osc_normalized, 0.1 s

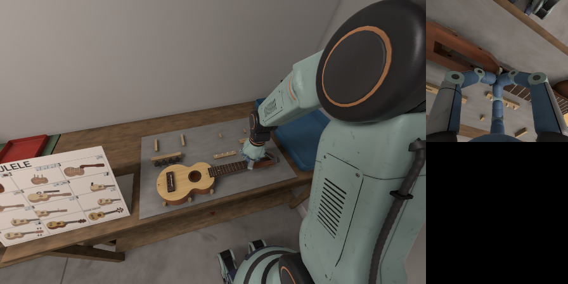R 366 -66 76, 1 -2 -100, 0 100 -2, 3, tips 0 -11 133, 7 5 133, -7 5 133. Base. Camera 47 190 667, 62 -16 -77, -26 -97 0

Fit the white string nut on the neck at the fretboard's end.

[0.001, -0.003, -0.003, 0.000, 0.000, 0.000, 0.99, 0.000, 0.000, 0.000, 0.000, 0.000, 0.000, 0.000, 0.000, 0.000, 0.000, 0.000, 0.000]
